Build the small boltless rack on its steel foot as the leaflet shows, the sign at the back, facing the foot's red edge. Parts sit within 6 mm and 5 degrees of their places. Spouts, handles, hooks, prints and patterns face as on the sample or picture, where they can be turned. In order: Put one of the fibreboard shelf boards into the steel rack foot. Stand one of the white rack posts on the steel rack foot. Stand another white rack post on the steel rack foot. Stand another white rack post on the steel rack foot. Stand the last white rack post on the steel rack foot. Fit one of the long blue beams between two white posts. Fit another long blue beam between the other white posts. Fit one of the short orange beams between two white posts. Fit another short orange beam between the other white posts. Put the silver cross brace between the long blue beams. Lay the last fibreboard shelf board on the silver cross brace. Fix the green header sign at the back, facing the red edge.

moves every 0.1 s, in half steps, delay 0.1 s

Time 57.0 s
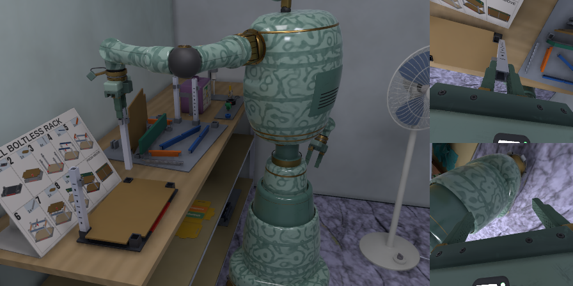C526 R621753691466587464561550561110e594656684 L420632559500600500523500597020e480575519

L501510485
hold
L500500500
hold
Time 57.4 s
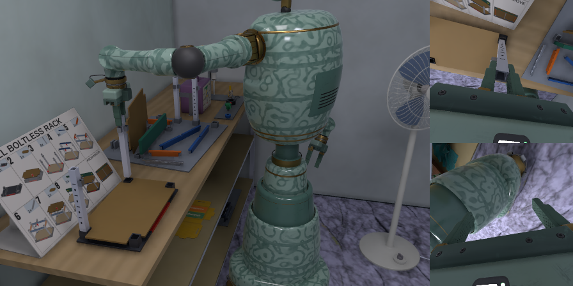C526 R621753691466587464561550561110e594656684 L420636555499600500524501597020e482575518

hold
L502500501
L501504503
L499512502
L499516502
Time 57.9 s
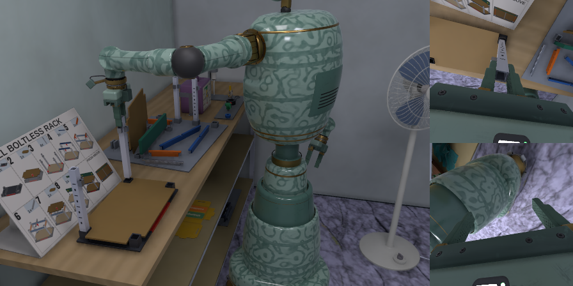C526 R621753691466587464561550561110e594656685 L420637556499600500524501597020e482575518

L500520500
L502522501
L502526501
L500526500e495512503
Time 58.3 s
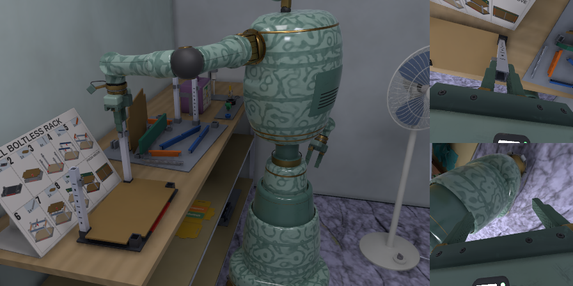C526 R621753691466587464561550561110e594656685 L420641556499600500524501597020e482575519

L500524500
L500518500
L500510500
hold
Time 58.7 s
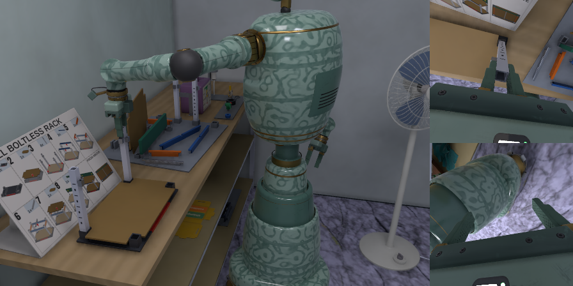C526 R621753691466587464561550561110e593656684 L420646556499600500524501597020e481577519

hold
L501502498500500500526
hold
hold
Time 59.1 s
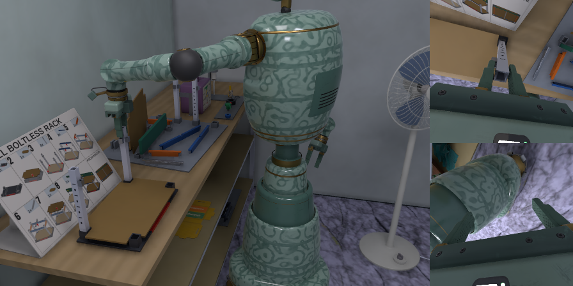C526 R621753691466587464561550561110e593656684 L420646556499600499524501597041e481577519

hold
L502492501
L500484500
L500468500
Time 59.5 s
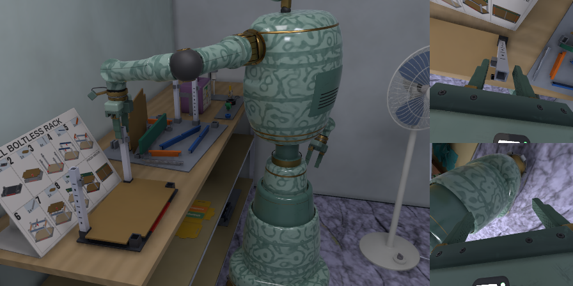C526 R621753691466587464561550561110e593656684 L420646556499600499524501597046e481577519

L499450502
L508442520
L521446549502502501500
L534458579504502499500
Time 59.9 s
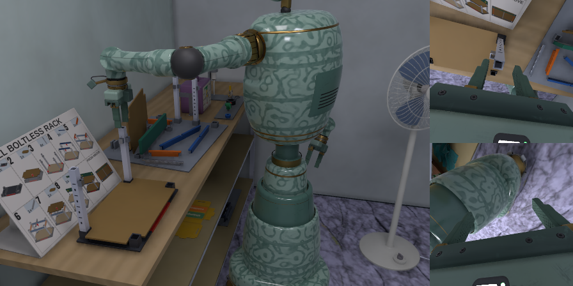C526 R621753691466587464561550561110e593656684 L421635558499600500524501597046e482575519

L541476596508500501500e484512509
L543492605510502501500
L544498608513502500500
L545502610515504501500
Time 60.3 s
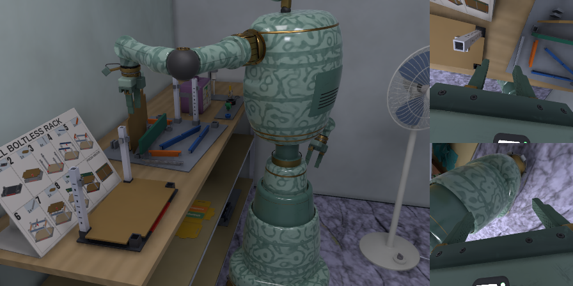C526 R621753691466587464561550561110e593656684 L429631579498600505525495597046e479577521

L545502610516504501500
L545502610516504501500
L545502610516504501500
L543504611515506501500
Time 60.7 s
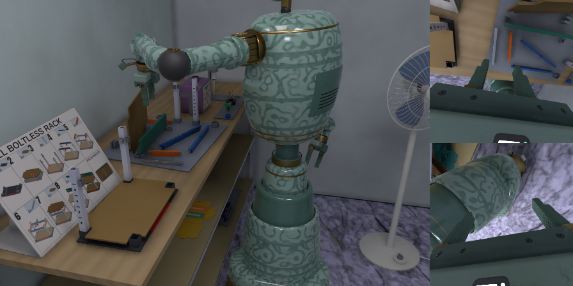C526 R621753691466587464561550561110e593656684 L438631602497599516528486595046e471578526

L543504610512506502500
L543504610508504501500
L544504608506504500500e442510586
L544504608502504501500e442506597
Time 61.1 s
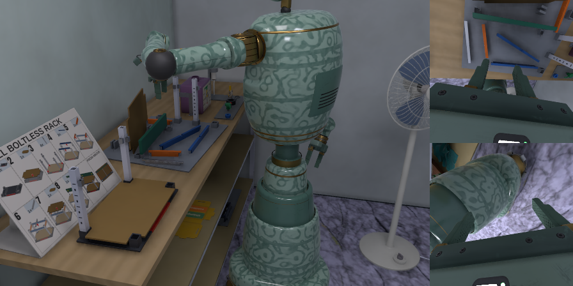C526 R621753691466587464561550561110e593656684 L447632625497597523531479593046e460581538

L542502607
L540500606496502501500
L541500605492502499500
L539500604490502499500
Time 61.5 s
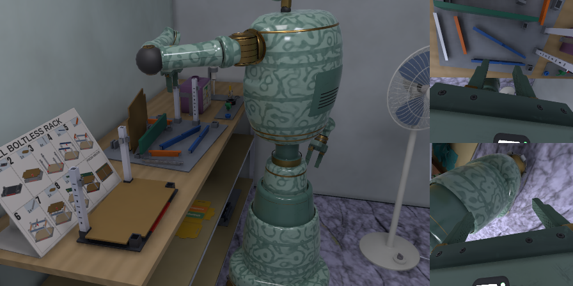C526 R621753691466587464561550561110e594656685 L456633648497598521533482593046e449582561

L537498603488500498500
L536496605485500499500
L536494605485502499500
L536494605488502498500
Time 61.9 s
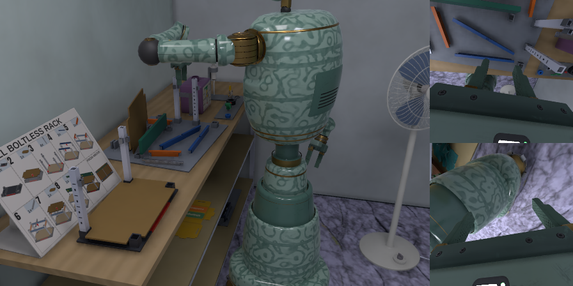C526 R621753691466587464561550561110e594656685 L464632670498599510533491594046e445582591

L534496606490502499500
L533500604492502499500
L533506604492500499500
L528520587
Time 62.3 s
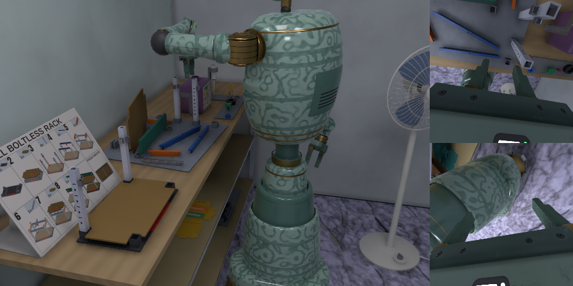C526 R621753691466587464561550561110e594656685 L471632692499600502534499594046e452579618

L519538563500500500500
L507550534
L502554511
L499546502
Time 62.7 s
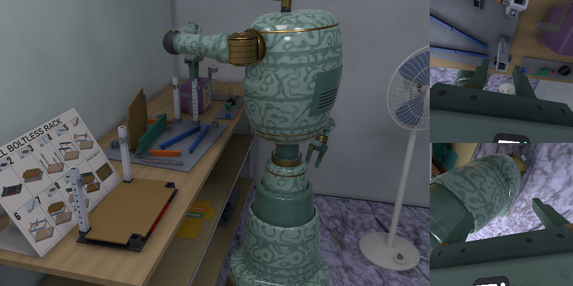C526 R621753691466587464561550561110e594656685 L474640704499600500534500594046e461582633

L498532499
L498516499
L499506497
hold
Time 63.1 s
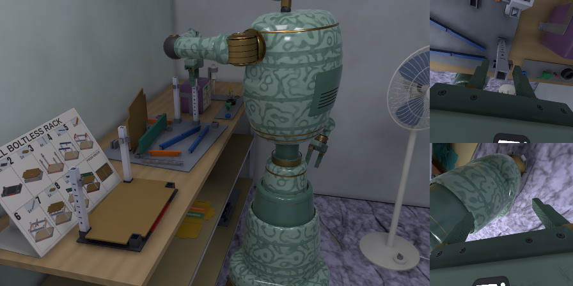C526 R621753691466587464561550561110e594656684 L474646704499600501534500594046e462587633

hold
hold
L502500501500500500460
L502500501500500500460
L500498500500500500460
